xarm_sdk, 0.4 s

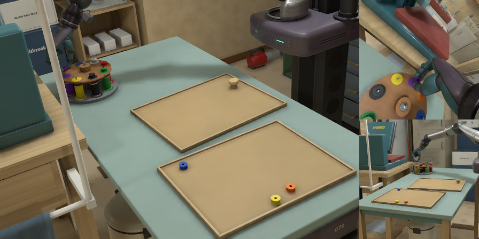R 746 -321 896, 0 0 -100, 100 8 0, 14, tips 15 31 124, 23 60 125, 6 60 125, -10 42 56, -22 42 51. Base. Camera 1058 1156 1501, -38 -77 -51, -87 49 -10
arm.set_servo_cartesian([745.9, -320.9, 896.1, 180.0, 0.0, 94.6])
arm.set_gripper_position(125)
arm.move_thumb(15.2, 31.1, 124.0)
arm.move_index(23.5, 60.2, 125.2)
arm.move_middle(5.6, 60.2, 124.9)
arm.move_ring(-10.0, 42.0, 56.4)
arm.move_little(-21.7, 41.7, 51.1)
base.move(0.0, 0.0, 0.0)

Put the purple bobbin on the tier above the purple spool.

arm.set_servo_cartesian([745.0, -319.7, 891.9, 180.0, 0.1, 94.6])
arm.set_gripper_position(0)
arm.move_thumb(16.3, 42.0, 121.2)
arm.move_index(22.5, 54.3, 123.2)
arm.move_middle(5.5, 54.8, 122.9)
arm.move_ring(-10.1, 42.6, 55.7)
arm.move_little(-21.1, 40.9, 51.7)
base.move(0.0, 0.2, 0.0)
